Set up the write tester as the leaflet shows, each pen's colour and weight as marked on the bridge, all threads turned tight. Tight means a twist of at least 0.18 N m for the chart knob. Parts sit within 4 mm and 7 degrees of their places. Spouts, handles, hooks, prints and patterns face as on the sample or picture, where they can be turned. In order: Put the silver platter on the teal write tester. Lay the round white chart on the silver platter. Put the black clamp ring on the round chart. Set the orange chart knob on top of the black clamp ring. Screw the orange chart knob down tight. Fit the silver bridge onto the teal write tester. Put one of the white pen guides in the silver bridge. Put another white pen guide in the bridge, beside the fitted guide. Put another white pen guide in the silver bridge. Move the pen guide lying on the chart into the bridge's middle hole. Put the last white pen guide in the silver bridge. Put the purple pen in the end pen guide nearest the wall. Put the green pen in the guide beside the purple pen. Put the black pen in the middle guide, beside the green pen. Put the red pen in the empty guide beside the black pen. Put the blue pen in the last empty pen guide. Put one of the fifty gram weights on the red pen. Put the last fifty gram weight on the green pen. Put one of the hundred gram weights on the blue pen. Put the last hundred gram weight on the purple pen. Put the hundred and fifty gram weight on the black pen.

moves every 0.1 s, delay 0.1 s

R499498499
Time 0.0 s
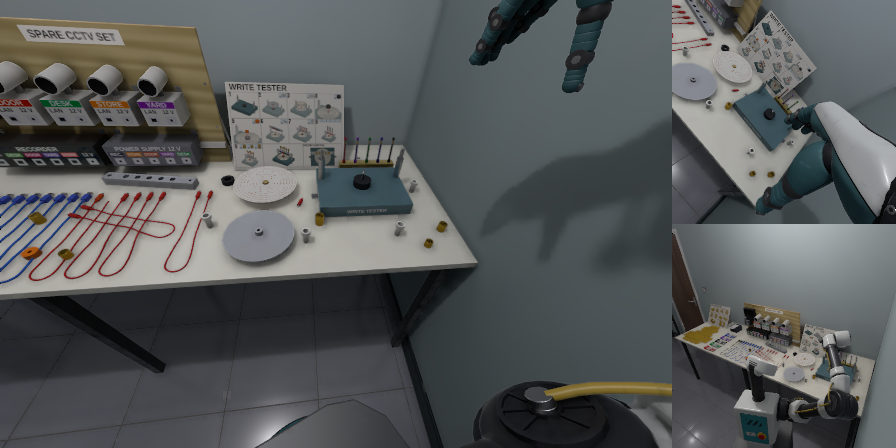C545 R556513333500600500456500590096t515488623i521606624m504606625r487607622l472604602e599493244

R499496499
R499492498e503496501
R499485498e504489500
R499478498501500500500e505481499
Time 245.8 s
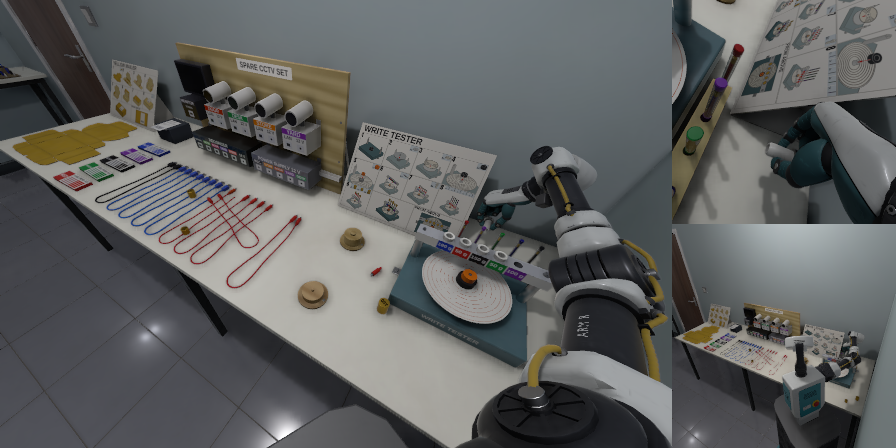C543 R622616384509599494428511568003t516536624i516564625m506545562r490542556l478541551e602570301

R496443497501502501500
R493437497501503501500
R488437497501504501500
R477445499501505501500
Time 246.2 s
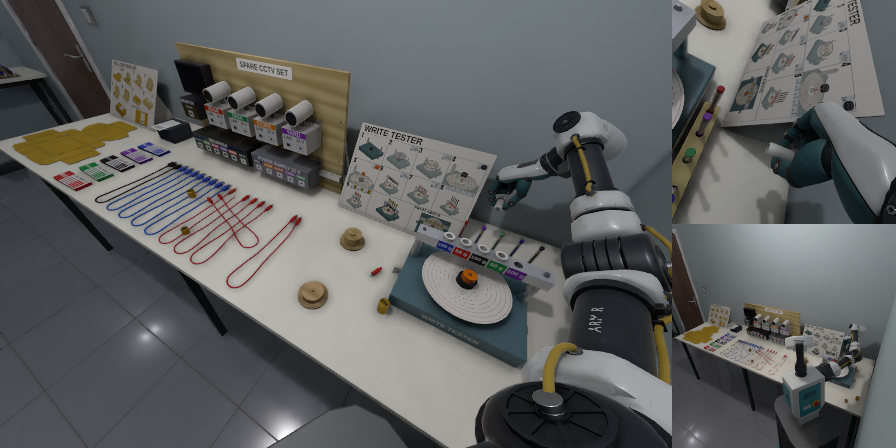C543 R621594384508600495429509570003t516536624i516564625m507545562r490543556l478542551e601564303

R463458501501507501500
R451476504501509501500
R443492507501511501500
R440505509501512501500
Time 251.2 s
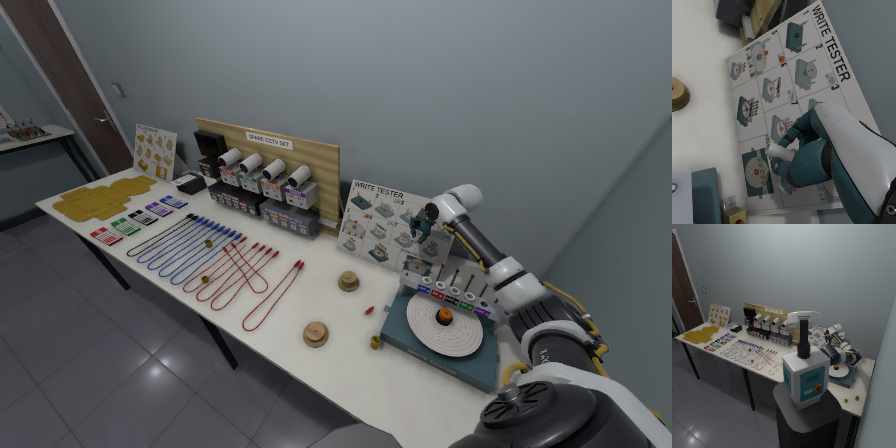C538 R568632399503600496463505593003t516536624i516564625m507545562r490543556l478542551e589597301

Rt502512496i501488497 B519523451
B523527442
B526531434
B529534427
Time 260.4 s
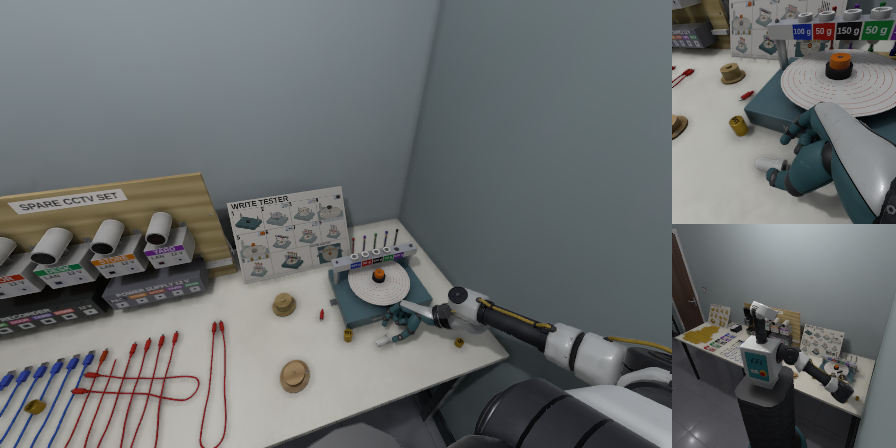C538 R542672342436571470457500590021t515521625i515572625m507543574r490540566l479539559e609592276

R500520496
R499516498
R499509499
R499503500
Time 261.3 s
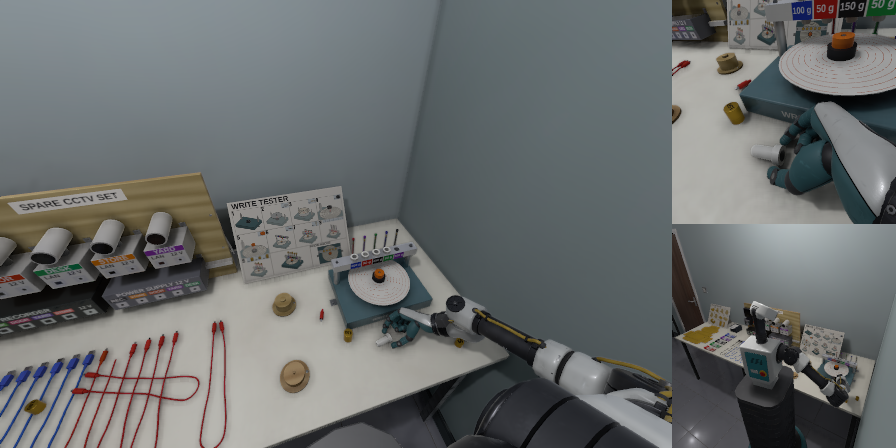C538 R542679341436571470457500590015t515526625i515569625m507543574r490540566l479539559e605600272

Rt500505500i500495500
Rt500505500i500495500
Rt500503499i500496499
Rt500508497i501492497m500500498r500501498l500501499
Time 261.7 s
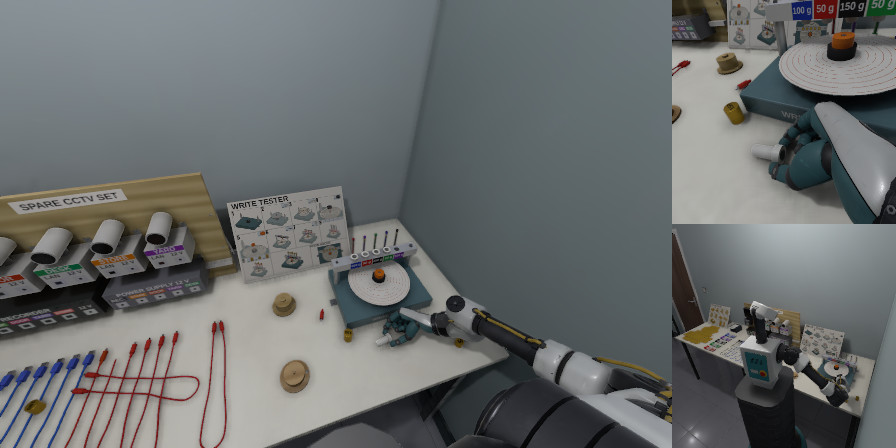C538 R542679341436571470457500590011t515529625i515566626m507543574r490540566l479539559e605600272

Rt501512496i502488496m500500497r500500497l501500497
Rm500500497
Rm500500497r500500497l501500497
Rm500500497r500500497
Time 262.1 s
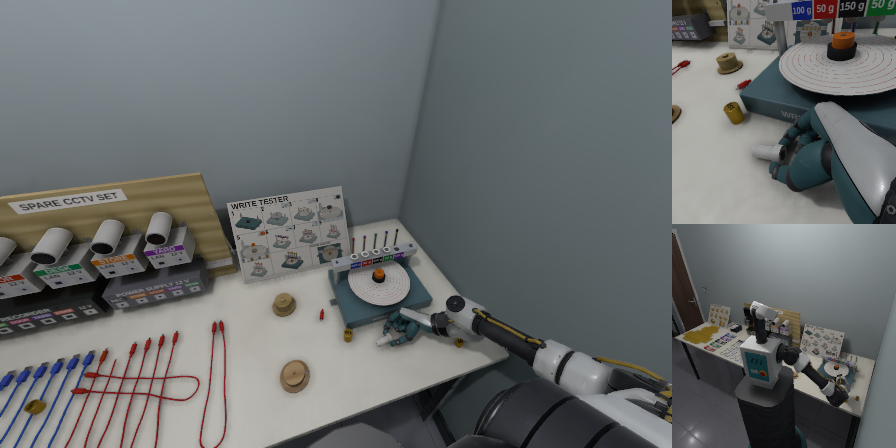C538 R542679341436571470457500590009t515530624i515565625m507544571r490540563l479539556e605600272

Rm500500497l500500498
Rm500500497r500500497l500500498
hold
Rm500500497r500501497l500501498
R499493500
R499482500500501498500m500500497l500501498
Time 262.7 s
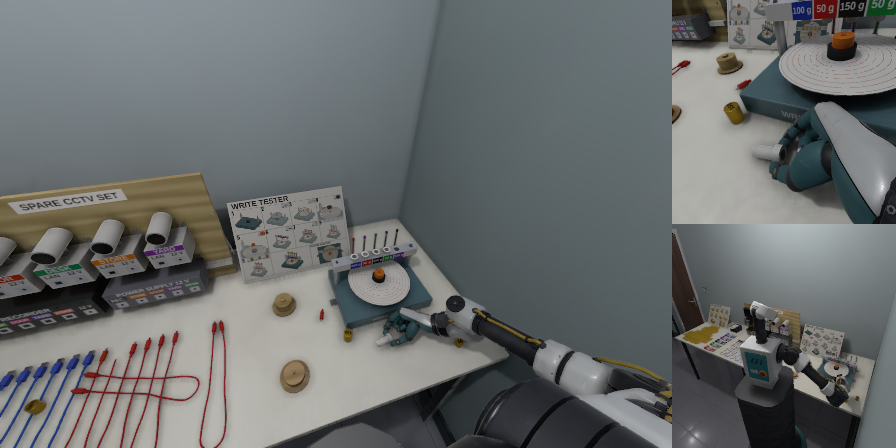C538 R542679341436571470457500590010t515530624i515565625m507544566r491540558l479540553e605599272

R498473502501501495500m500501498r499501499
R497472506503501491500
R496474509504501488500
R494476511504501487500m500501499r500501499l500501499
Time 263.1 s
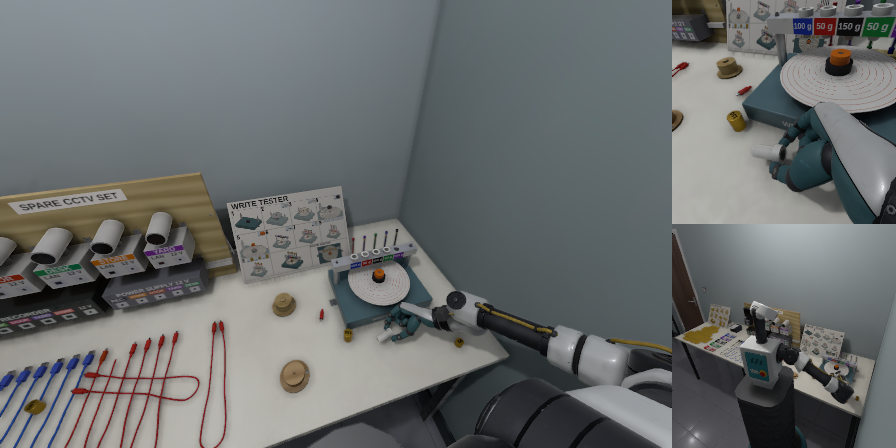C538 R542670343442576472458501591010t515530624i515565625m507545563r490541557l479540552e611585278

R492479511503501488500
R492482512503502489500
R493483513504502490500
R493480517505502487500
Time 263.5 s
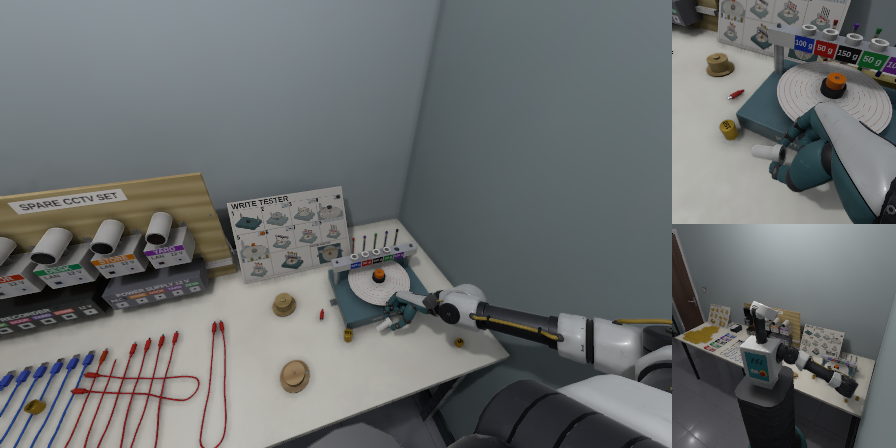C538 R541663347454586476460504592010t515530624i515565625m507545563r490542556l478541551e612581279

R493476522505503484500
R495474528506504481500
R499474531507504479500
R502476533507504479500
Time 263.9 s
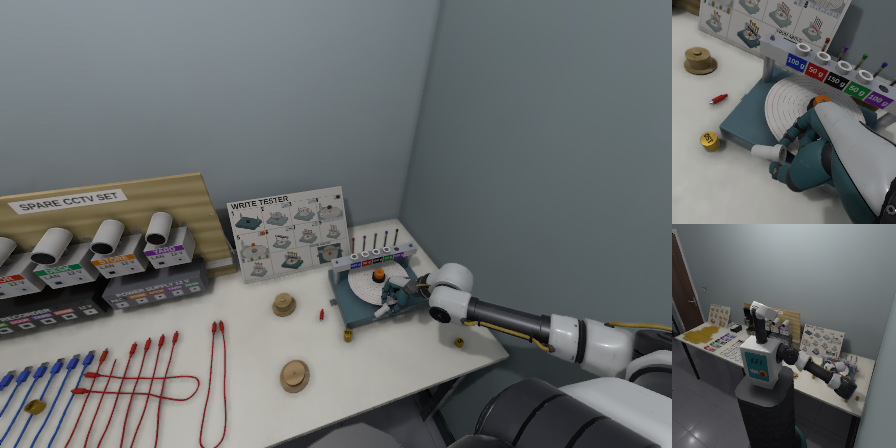C538 R540655356473595484465506593010t515530624i515565625m507545563r490542556l478541551e608590279

R506477533507504479500
R508479533507504479500
R510480533507504479500
R510481533506504479500
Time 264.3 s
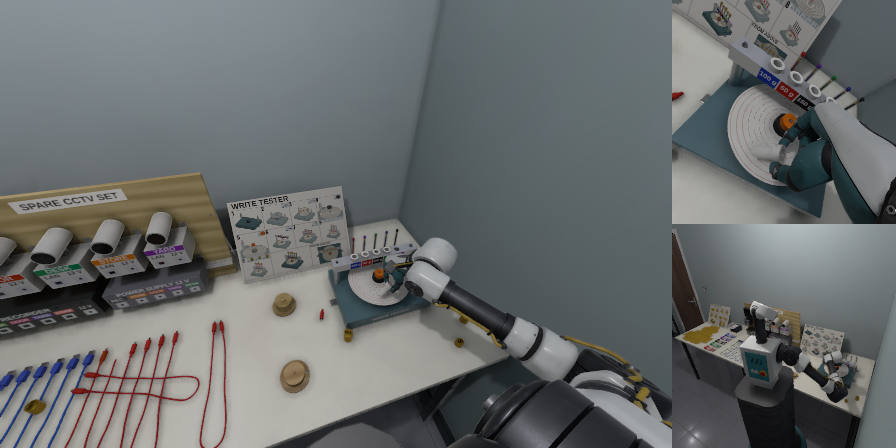C538 R544647369499600494471505596010t515530624i515565625m507545563r490542556l478541551e592610283

R511481533506504479500
R510481533506504478500
R509479533506504478500
R507478534506504478500
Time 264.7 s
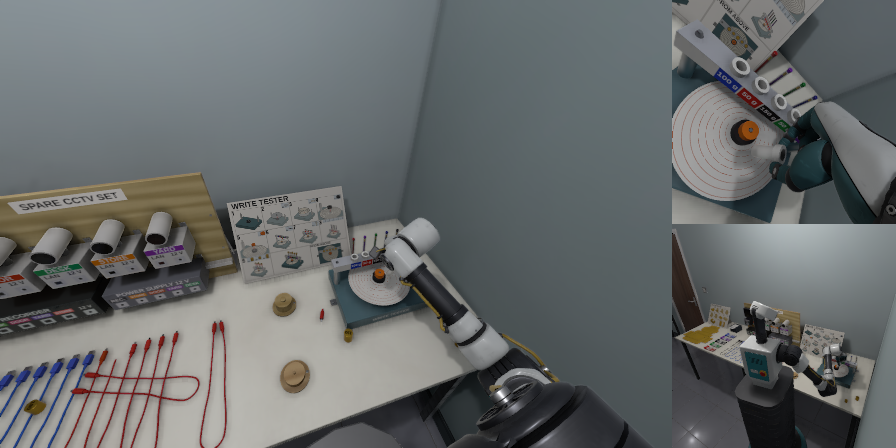C538 R549640382525597501478505598010t515530624i515565625m507545563r490542556l478541551e570621292

R507477534506505478500
R506479533506505479500
R505482532506504481500
R504490526505503484500
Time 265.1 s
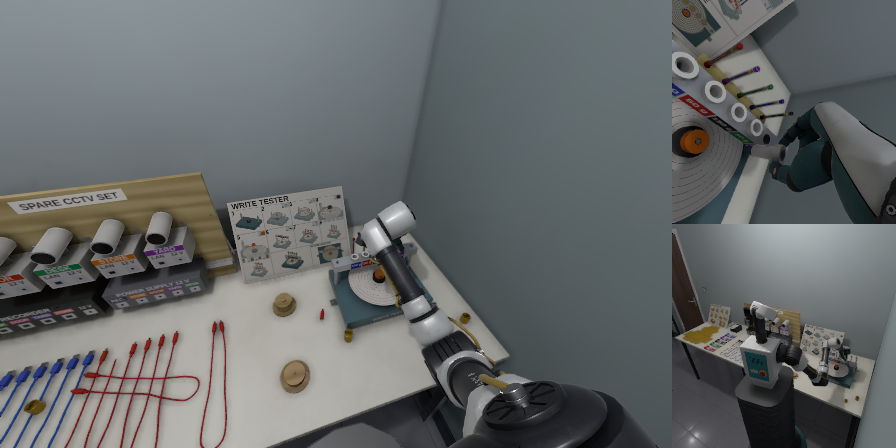C538 R553631395550587505486502599010t515530624i515565625m507545563r490542556l478541551e551621302

R504500517504502488500
R502504508502501493500
R501503502
R500499500501500499500
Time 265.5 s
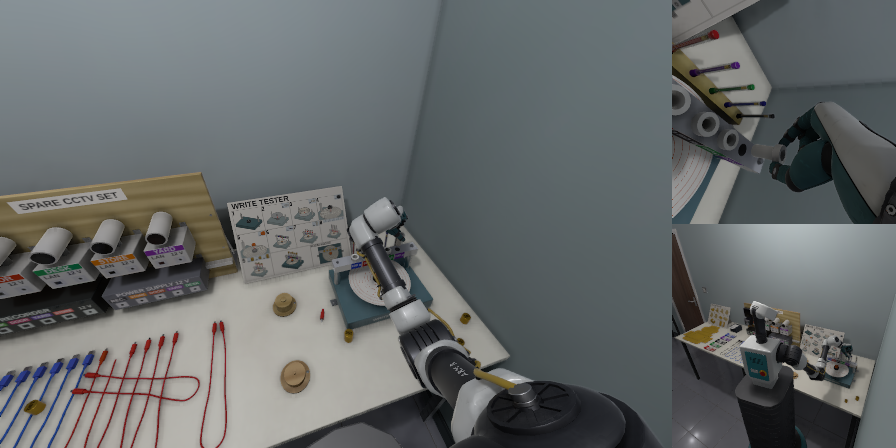C538 R555631402561579506489500599010t515530624i515565625m507545563r490542556l478541551e546620304

hold
hold
hold
hold
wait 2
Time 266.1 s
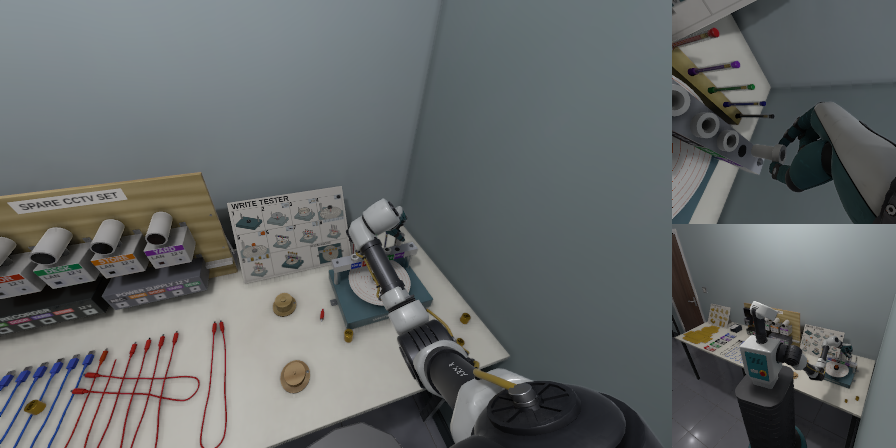C538 R555631402561579507489500599010t515530624i515565625m507545563r490542556l478541551e546620303

R500497497
R501497496
hold
hold
hold
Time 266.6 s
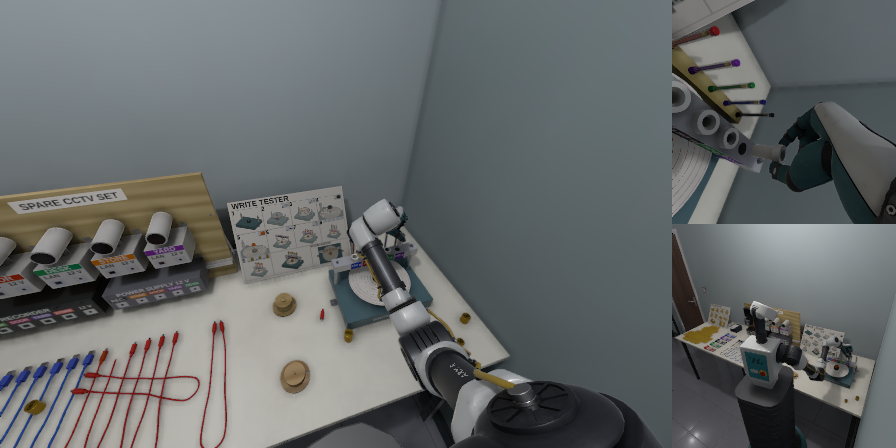C538 R555631402561579507489500599010t515530624i515565625m507545563r490542556l478541551e546620303

R497503498500500499500
R495508496
R495510496499500499500
R497508497
R499505499
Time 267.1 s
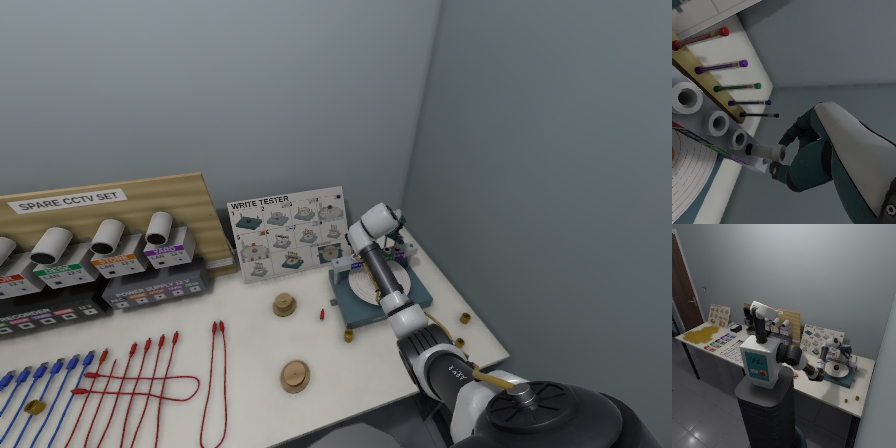C538 R554634401562578506489501599010t515530624i515565625m507545563r490542556l478541551e545621302

R499504499
R500502499
hold
hold
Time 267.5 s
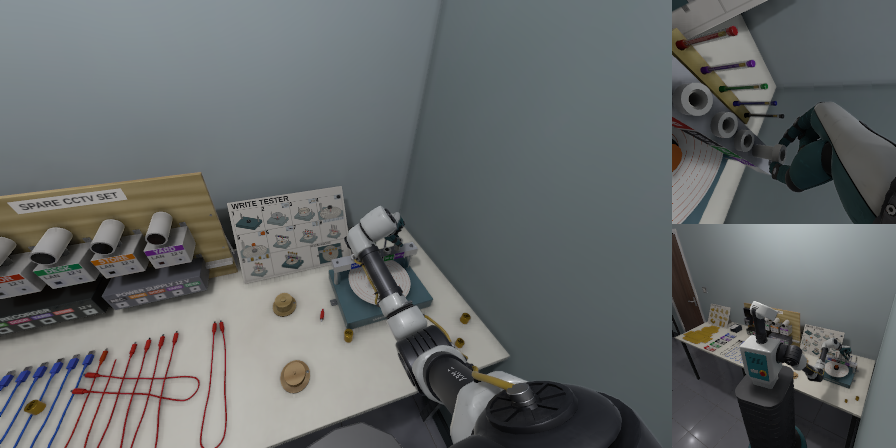C538 R554636401562578506489501599010t515530624i515565625m507545563r490542556l478541551e545622301

hold
R499502498
R499506498
R499512498
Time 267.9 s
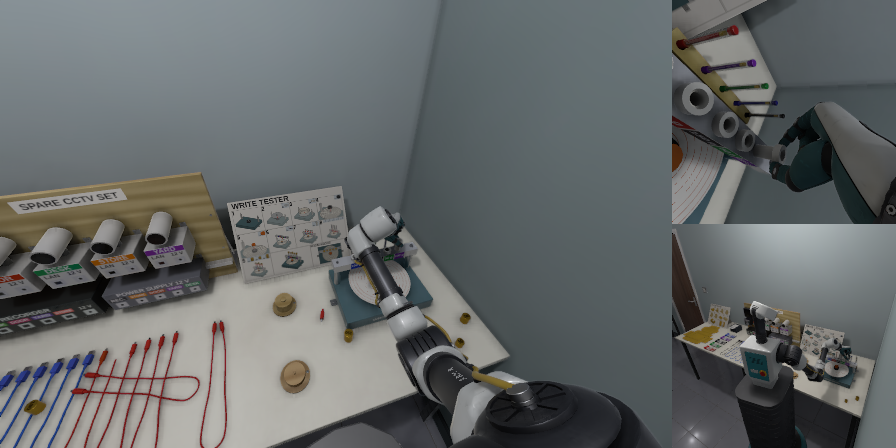C538 R554637401562578506489501599010t515530624i515565625m507545563r490542556l478541551e545622301

R500514498
R500513498
R500508498
R499503499
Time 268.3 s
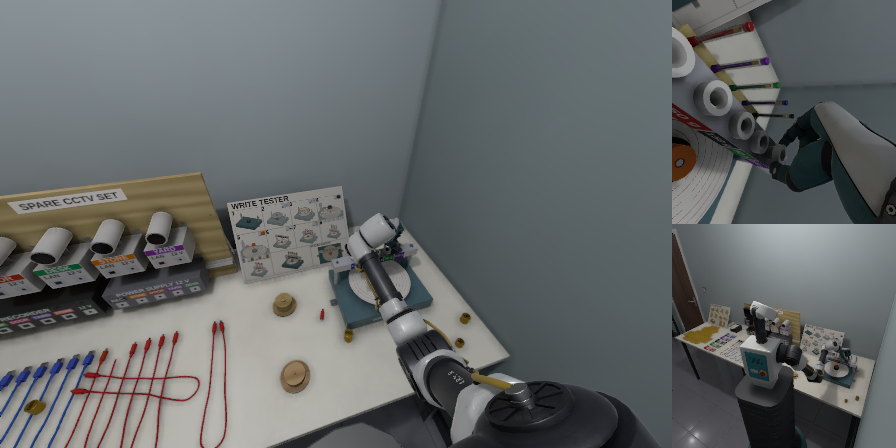C538 R554642401562578506489501599010t515530624i515565625m507545563r490542556l478541551e545623299

hold
hold
Rt501509498i501491498r500501500
Rt500503499i500497499
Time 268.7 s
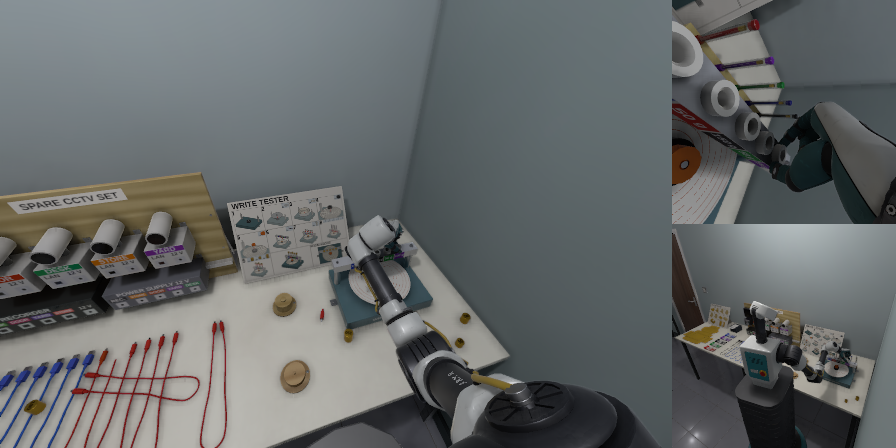C538 R554643401562578506489501599010t515530624i515565625m507545563r490542556l478541551e545623299

Rt500499500i500501500r500499500
Rt500497500i500503500r500499500
Rt500495500i500505500
hold
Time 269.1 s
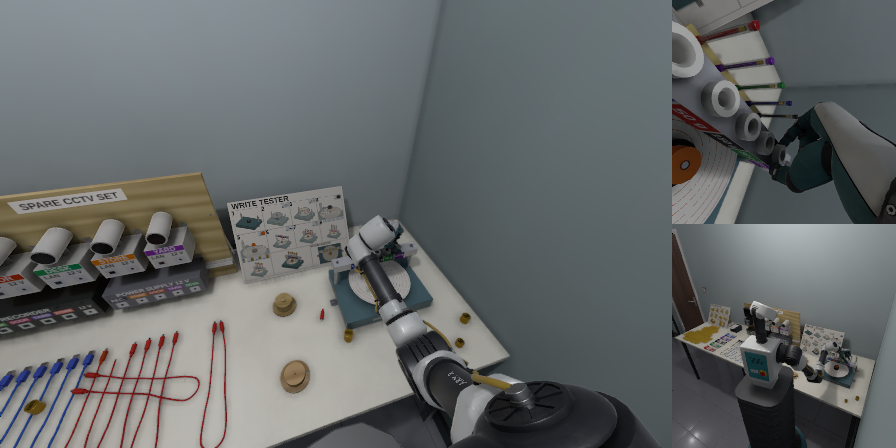C538 R554643401562578506489501599014t515528624i515568625m507545562r490542556l478541551e545623299

Rt500496500i500502500m500499503r500499502l500499501
Rm500498507r500499504l500498505
Rm500498507l500499504
Rm499499507r500499506l501499506
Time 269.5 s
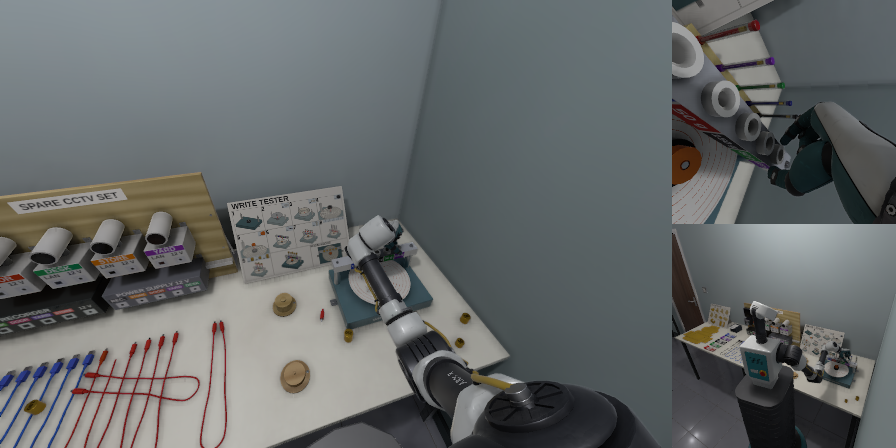C538 R554643401562578506489501599019t515523624i515571625m507544567r490541559l478540553e545623299

R499497498t500506500i500496500m499500506r500500506l501499505
R494490498500500501500t500505500
R488483498500501504500t500505500i500495500l500500502
R481476501500502509500t500503500i500495500
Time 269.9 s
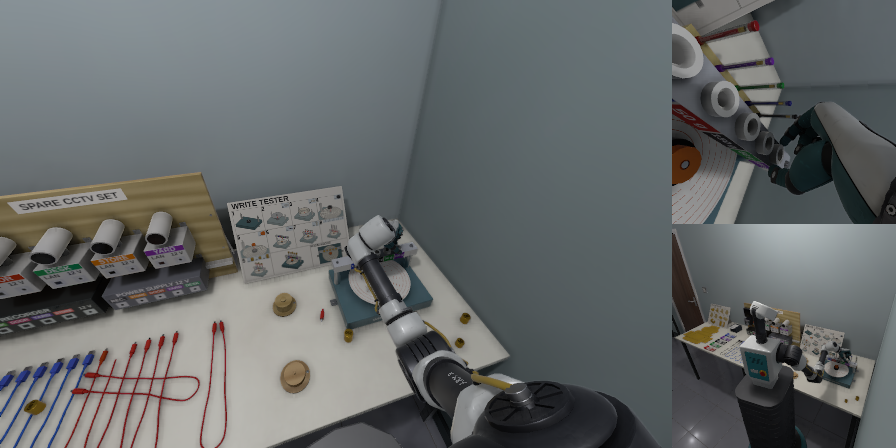C538 R553641401562579506489501599013t515528624i515568625m506543574r490540565l479539559e543623300

R478476504500504515500t500504499i500496499m500501500
R475480512500505519500t500501500i500498500
R475487518500505520500t500503499i500496499
R476492523500505519500t500498500i500502500
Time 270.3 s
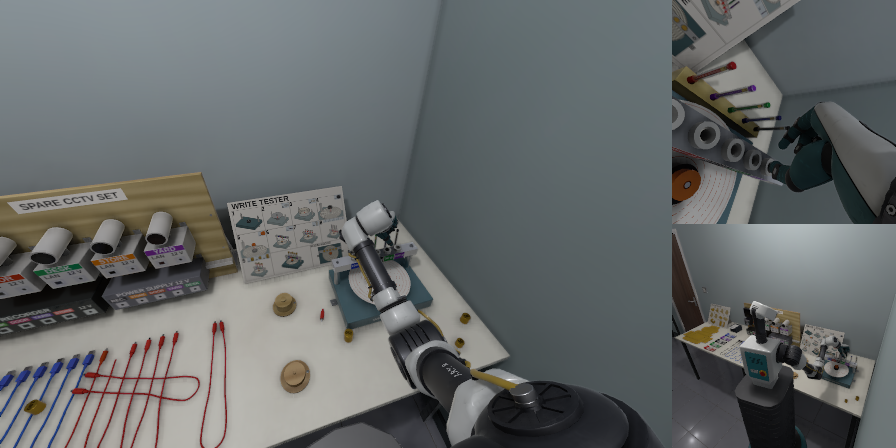C538 R544634404545589503494499600008t515531624i515564625m506544574r490541566l479539559e540618307

R476493524500505519500t500503499i500497499
R475494524500505520500t500498501i500502501
R476496522500505520500t500503500i500497500
R482505517500504518500t501507498i501493498m500500497r500500497l501500498
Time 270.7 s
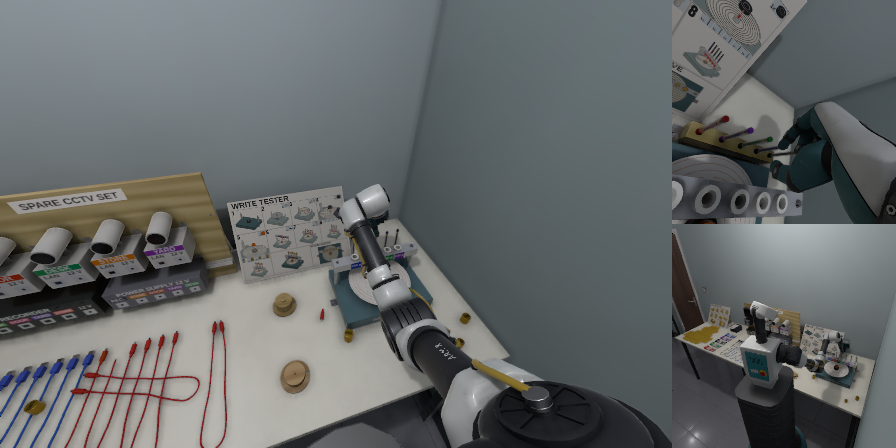C538 R534633413521598501501499600008t515531624i515563625m506544574r490541566l479539559e536610315

R489513511500504516500t500499500i500501500m500499500r500500501l501500500
R495516505500503512500
R499512501501502508500i499505502m500500502l500500501
R500507499
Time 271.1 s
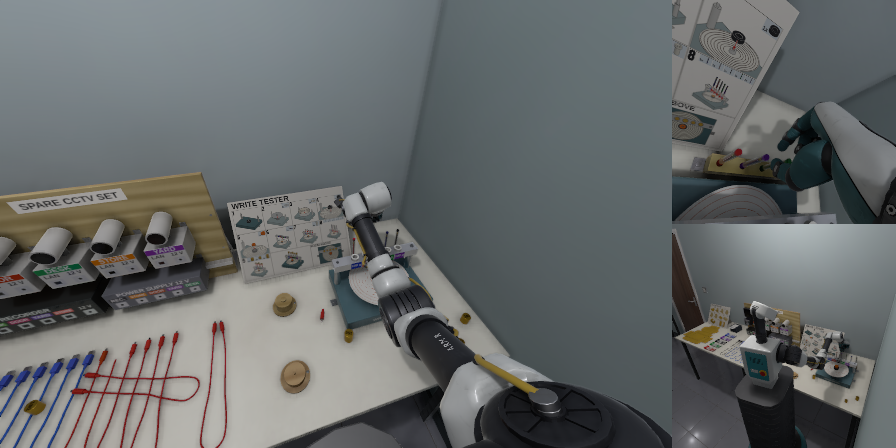C538 R529638418502600499506500600007t515531624i516563625m506543574r490541566l479539559e537608316

hold
hold
R499497499500500500500
hold
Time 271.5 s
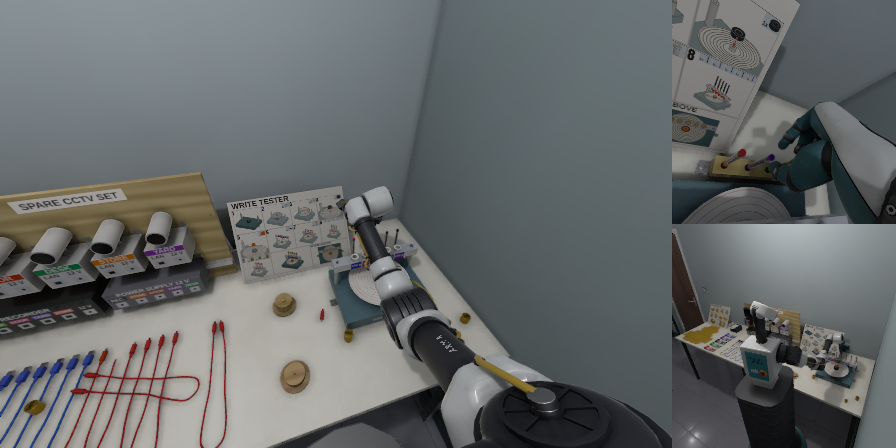C538 R529640418500600500506500600009t515530624i515564626m506544574r490541566l479539559e537609315

R500501499
R500508499
R500514499
R499517499
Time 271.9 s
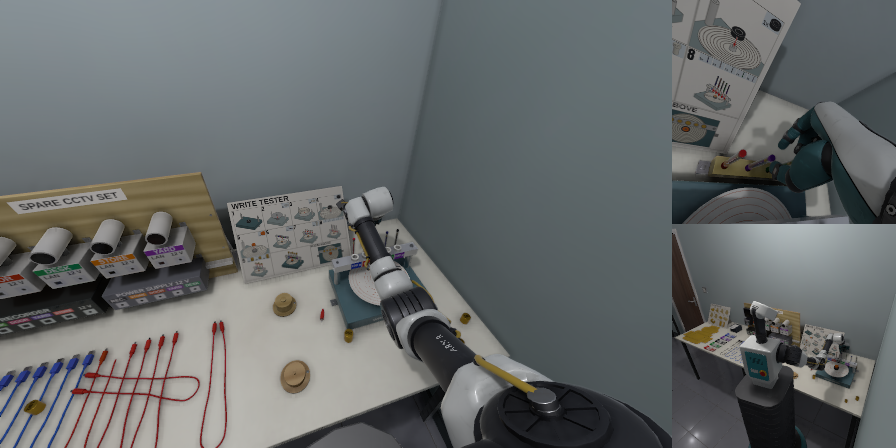C538 R529642418500600500506500600009t515530624i515564626m506544574r490541566l479539559e537609315

R499516499
R499513498
R499509498t500505500i501493499
R499504498
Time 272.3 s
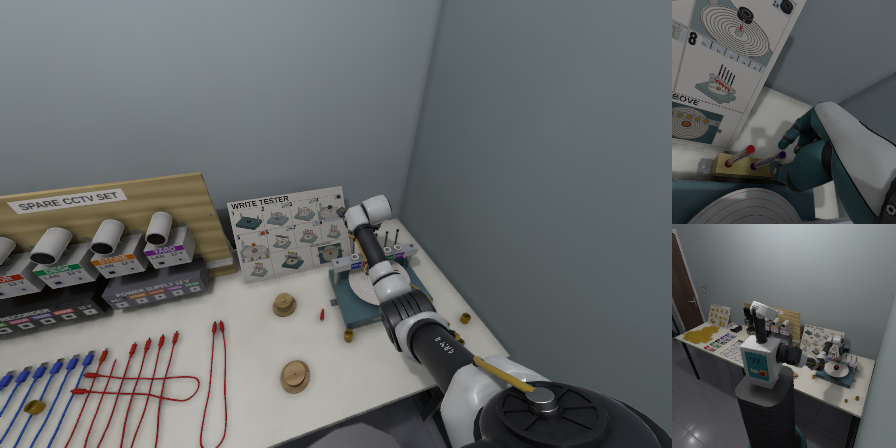C538 R529648418500600500506500600009t515530624i515564626m506544574r490541566l479539559e537610314

Ri500494500
R500499499t500504500i500496500
Rt500504500i500496500
Rt500501499i500497499
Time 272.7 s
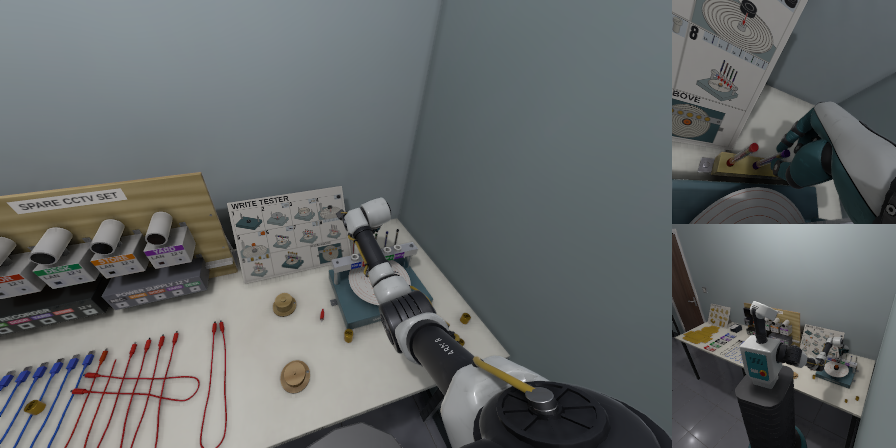C538 R529649418500600500506500600001t515535624i516557626m506544574r490541566l479539559e537610314

Rt501505498i501494498m500500498r500500498l500500499
Rt501510496i502490496m500500497r500500497l500500497
Rt501511496i502490496m500500497l501500497
Rt501511497i502490496m500500497r500500497
Rm500500497r500500497l501501497
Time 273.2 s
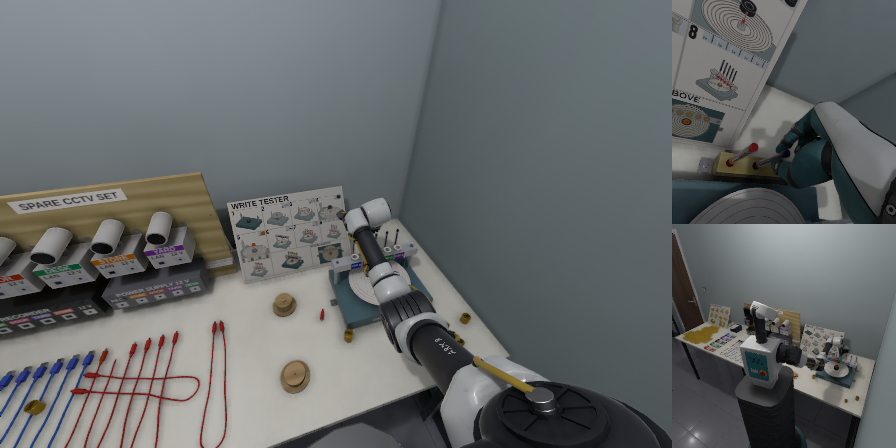C538 R529649418500600500506500600000t515536624i517555625m506544571r490541564l479539557e537610314

R499496498m500500497
R499486498m500500497r499500497
R499474498m500500497r499500497l500500498
R500459499
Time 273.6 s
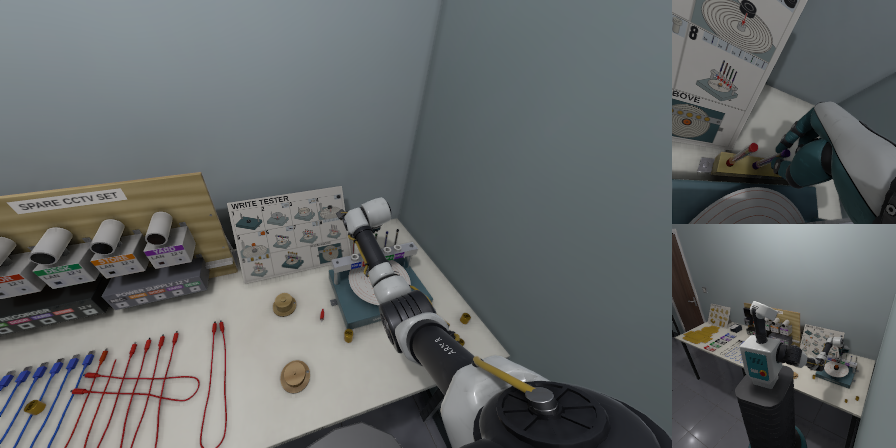C538 R529647418500600500506500600000t515536624i517556625m506544568r490540560l479540554e537610315

R502451497m500500497r500501497l500500498
R510446493
R519448486
R528451480m500501498r500501499l500501499
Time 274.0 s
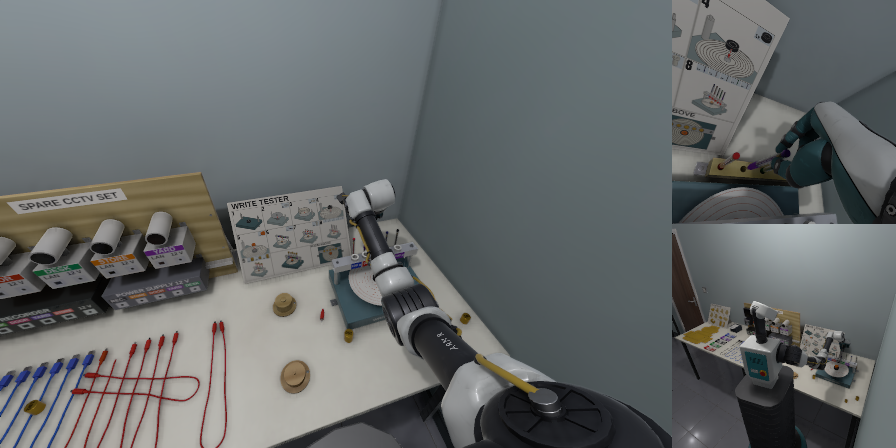C538 R531629417500600500507500600000t515536624i517556625m506544565r490541557l479540552e541607317

R535454476
R537457475
R537459475t502510497r500501499l500501499
R534466476
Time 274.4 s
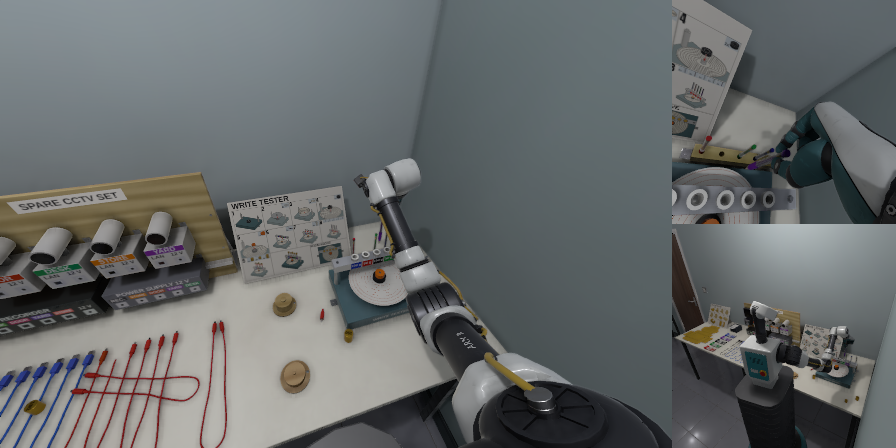C538 R544613408500600501506499600000t515536624i517556625m506545563r490542557l478541551e556605316

R531475479
R520492486
R510505492
R501509497
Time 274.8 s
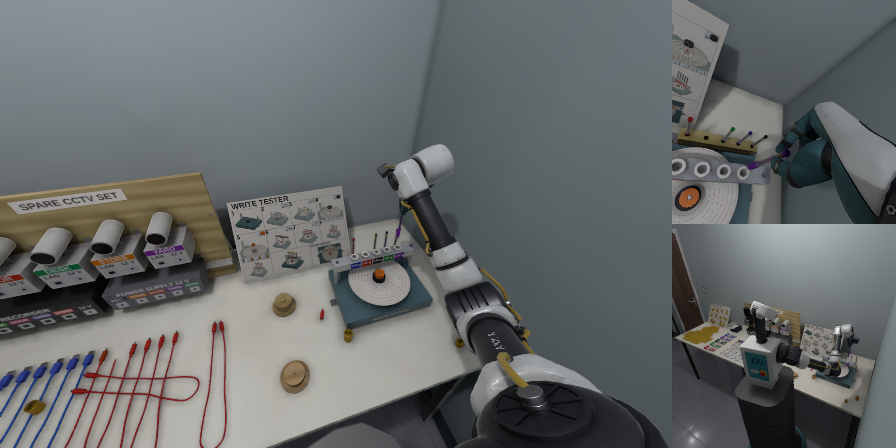C538 R554606402500600500506500600000t515536624i517556625m506545563r490543556l478542550e570603313

R499504499
hold
hold
hold
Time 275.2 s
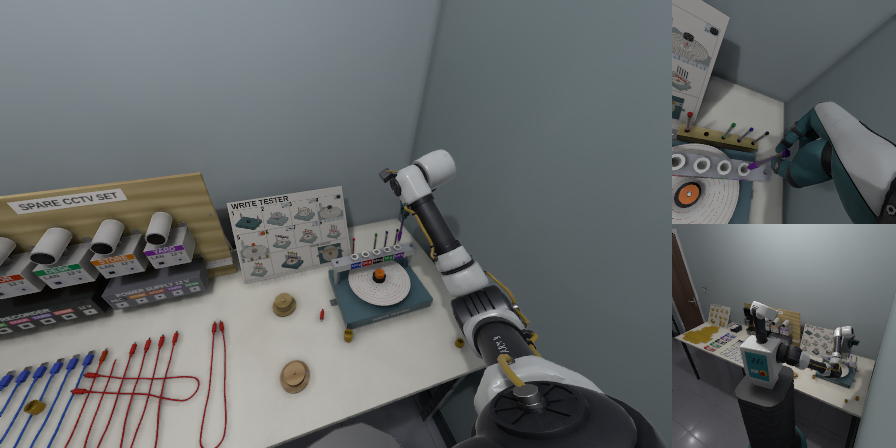C538 R554608401500600500506500600000t515536624i517556625m506545563r490543556l478542550e571603312

R500498498
hold
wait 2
R500507499501500500500
R500516498502500500500
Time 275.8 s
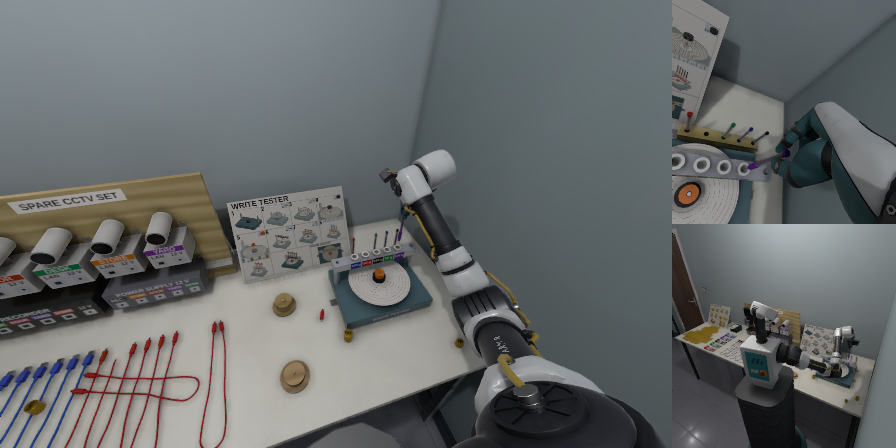C538 R554608401500600500506500600000t515536624i517556625m506545563r490543556l478542550e571603311

R500524498
R500525498501501500500
R499520499500504500500
R499514498500508500500
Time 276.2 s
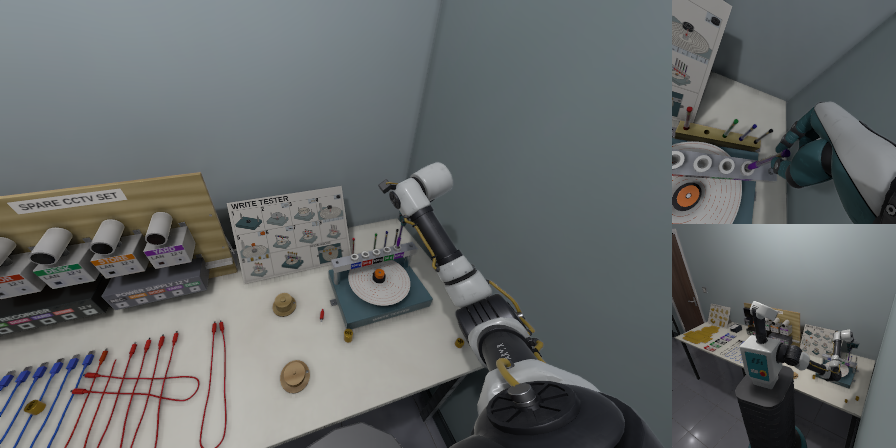C538 R554618401500600501507499600000t515536624i517556625m506545563r490543556l478542550e572607307

R498506499500513500500
R499503499500517499500
R499501499500519500500
R499501498500519500500
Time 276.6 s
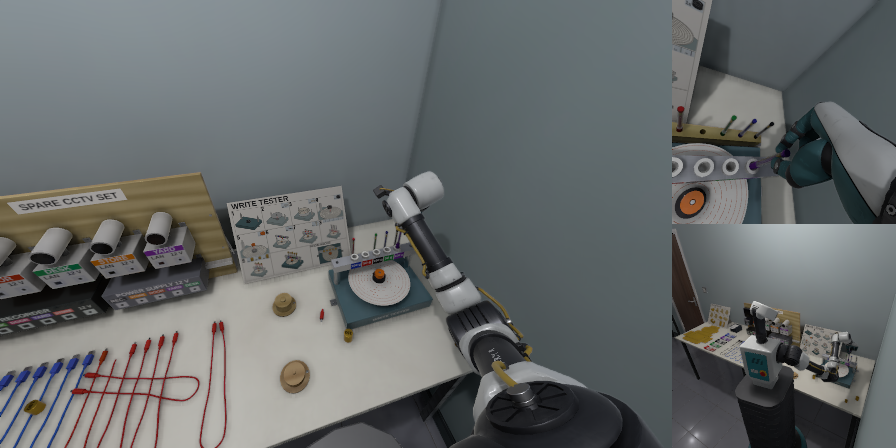C538 R554621401500600501525499597000t515536624i517556625m506545563r490543556l478542550e565611308

R500501498500517500500
R500501499501515499500
R500500499500511499500
R499500499500508499500
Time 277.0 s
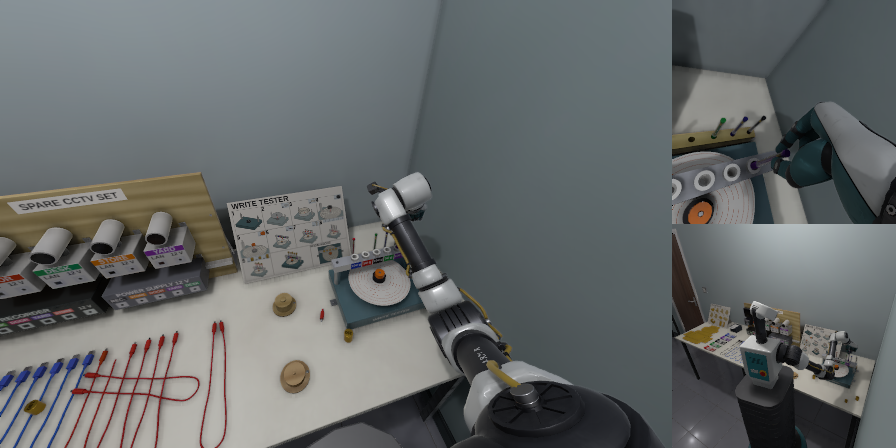C538 R555622401501600502545498589000t515536624i517556625m506545563r490543556l478542550e558612309

hold
Rt503511497
hold
hold
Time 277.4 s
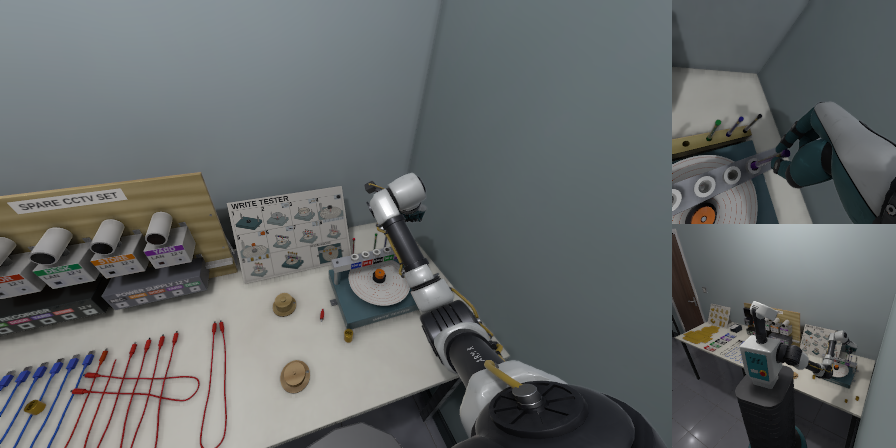C538 R555622401501600501550498587000t516536624i517556625m506545563r490543556l478542550e557612310

R500505498501500501500
R500513498502500501500
R500519497503500501500
R500519498504500501500
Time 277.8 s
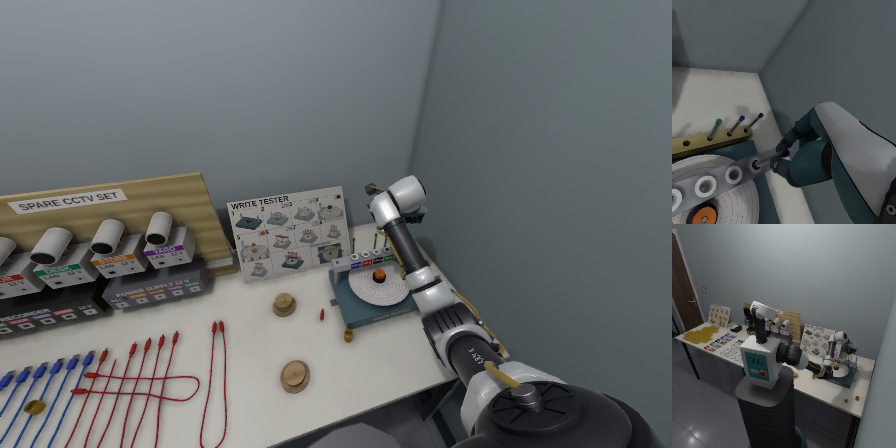C538 R555626401500600503550497587000t517536624i517556625m506545563r490543556l478542550e558614307

R499515498t500510497
R499510498
hold
hold
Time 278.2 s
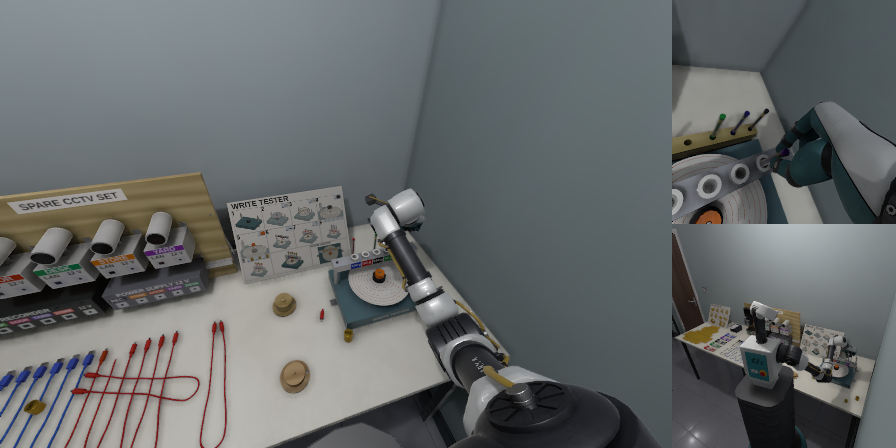C538 R554632401500600506550495587000t516536624i517556625m506545563r490543556l478542550e559616304

hold
R500498499t501508497i501493497
Rt500503499i500497499
Rt500499500i500501500
Rt500496500i500503500
